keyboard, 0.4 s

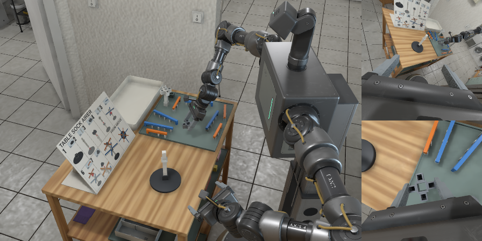R 27 1271 1464, -48 87 -13, -26 0 96, 63. L 72 978 765, -34 52 78, 76 -33 55, 110. Base. Camera 1368, -1 65 76, 100 1 0

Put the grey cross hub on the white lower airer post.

R> a33 r48 s70 e2 x10
